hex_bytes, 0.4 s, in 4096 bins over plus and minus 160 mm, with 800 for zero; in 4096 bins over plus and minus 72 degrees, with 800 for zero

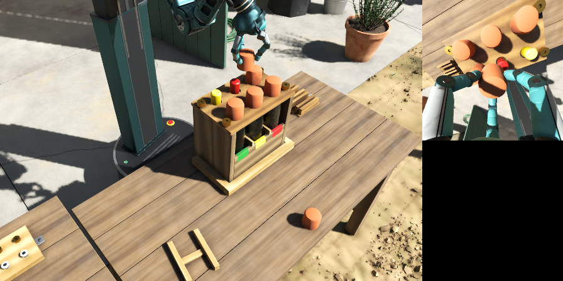R 110 629 983, 0 100 1, -98 0 21, 49, tips 0 -32 152, 28 16 152, -29 17 152. Base. Camera 1037, 0 72 70, 100 0 0

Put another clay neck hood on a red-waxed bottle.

88B8EA8B980480C892C4E800800800800800800800800800800800800
